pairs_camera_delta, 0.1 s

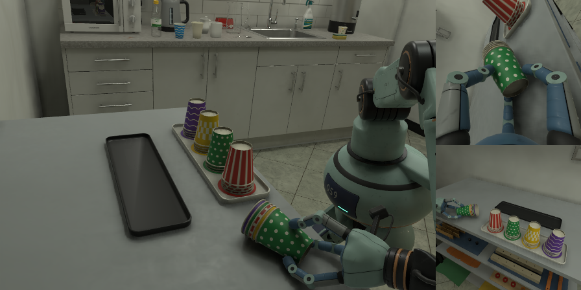R 144 175 620, -76 -5 65, 16 95 26, 56, tips 0 -36 147, 31 17 147, -32 18 147. Base. Camera 1306, 7 -89 -44

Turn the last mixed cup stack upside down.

position x=+0 y=+0 z=+0 rotation rx=+0.0 ry=+0.0 rz=-0.1 grip=-16 thumb thumb_x=+0 thumb_y=+5 thumb_z=-1 index index_x=-7 index_y=-3 index_z=-2 middle middle_x=+7 middle_y=-4 middle_z=-2 | base forward=+0 left=+0 turn_left=+0.0
